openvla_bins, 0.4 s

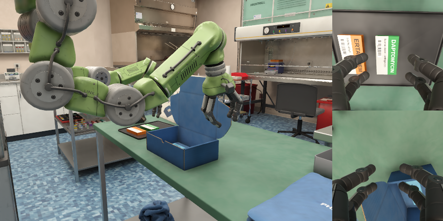R 182 25 802, 24 90 36, -93 32 -16, 39, tips 18 -27 147, 18 28 146, -18 27 147, -18 -28 147. L -88 30 1320, 1 98 21, 77 -15 62, 66, tips 19 41 146, 18 -41 146, -18 -41 146, -18 41 146. Base. Camera 383, -1 -98 -21

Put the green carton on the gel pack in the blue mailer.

128 128 128 128 128 128 80 128 128 128 128 128 128 128 128 128 128 128 128 128 163 132 128 128 128 127 128 128 128 128 128 128 128 128 128 128 128 128 128 128 128
